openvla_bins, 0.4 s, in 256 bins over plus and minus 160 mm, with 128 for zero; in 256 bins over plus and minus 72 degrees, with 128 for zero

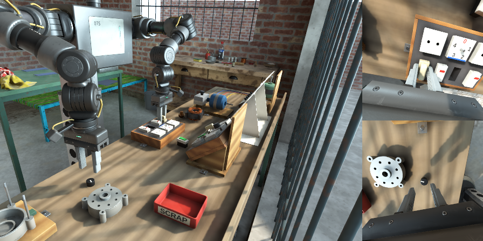R -265 132 639, -6 92 39, -94 -18 28, 40. L -92 -12 1042, -6 92 39, -48 32 -82, 23. Base. Camera 457, 6 -92 -39

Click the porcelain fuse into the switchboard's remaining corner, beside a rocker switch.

124 154 140 128 130 129 92 128 128 128 128 128 128 88 128 128 128
